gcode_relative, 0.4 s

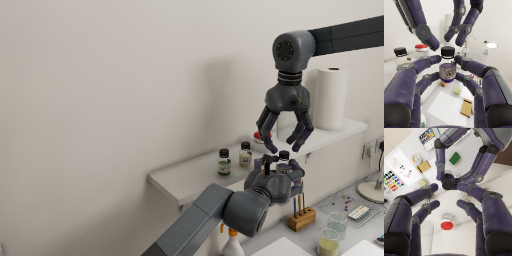R 643 -393 1305, 8 -4 -100, 47 88 0, 40, tips 22 -30 176, 22 30 176, -22 30 176, -22 -30 175. L 622 -378 1240, 42 -90 -6, -91 -42 0, 27, tips 23 22 175, 22 -24 175, -22 -26 175, -22 25 175. Camera 62 287 1696, 78 -51 -36, -56 -83 -3

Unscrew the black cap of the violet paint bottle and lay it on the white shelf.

T1 G91 G1 X0.0 Y0.0 Z0.0 A0.0 B0.0 C0.0 S40.0
T2 G91 G1 X0.0 Y0.0 Z0.0 A0.0 B0.0 C0.0 S12.1
T2 M100 (middle) 0.0 0.0 1.1
